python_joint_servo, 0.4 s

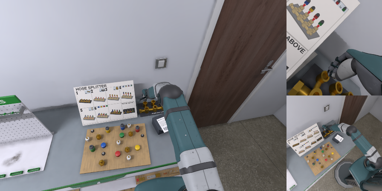R joints -10 71 68 -1 0, 771 144 92, 9 2 -100, 98 18 9, 2, tips 16 38 125, 24 53 125, 6 57 126. Torso joints 835. Base. Camera 20 172 928, 69 -1 -72, -2 -100 0
arm.servo_j([-0.179, 1.243, 1.185, -0.022, 0.002])
arm.gripper.move(0.002)
arm.move_thumb(0.016, 0.038, 0.125)
arm.move_index(0.024, 0.053, 0.125)
arm.move_middle(0.006, 0.057, 0.126)
torso.move(0.835)
base.move(0.000, 0.000, 0.000)

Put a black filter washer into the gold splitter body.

arm.servo_j([-0.181, 1.269, 1.177, -0.041, 0.003])
arm.gripper.move(0.000)
arm.move_thumb(0.014, 0.047, 0.122)
arm.move_index(0.024, 0.052, 0.125)
arm.move_middle(0.006, 0.048, 0.122)
